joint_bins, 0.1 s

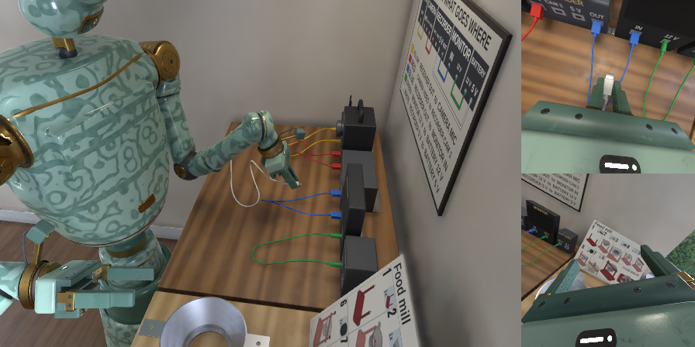R joints -15 41 24 143 -126 44 -58, 417 -273 1168, 87 49 -9, 44 -65 62, 110. L joints 14 -7 4 125 33 -135 55, 441 282 963, 42 19 -89, 33 -94 -5, 16. Torso joints 394. Base. Camera 744 -469 1632, -38 69 -62, 89 46 -3

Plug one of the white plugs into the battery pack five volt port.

128 128 128 128 128 128 128 255 135 127 113 116 124 128 143 0 128 128 128 128
